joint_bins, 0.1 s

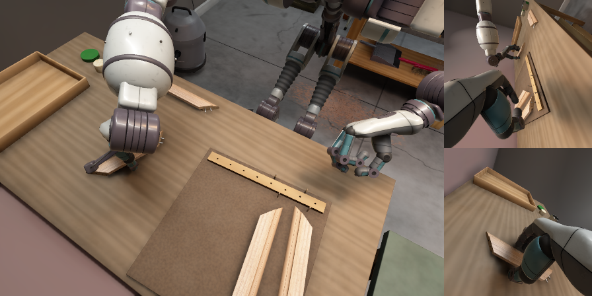R joints 139 21 -119 62 91 -109 145, 894 -254 22, -1 -3 -100, -35 -93 4, 60, tips 21 18 154, 30 98 155, 6 98 155. L joints 149 80 -110 132 62 -35 -15, 687 274 119, 69 15 -71, -33 94 -12, 3, tips 24 -41 134, 27 -76 136, 9 -54 92. Torso joints 294. Base. Camera 1097 162 640, -49 -28 -83, -53 85 3

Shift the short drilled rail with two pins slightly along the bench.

128 128 128 128 128 128 128 109 128 128 128 128 126 128 128 126 128 128 128 128 128 128 128 128 7 128 128 128 128 128 128 128 128 128 128 128 128 128
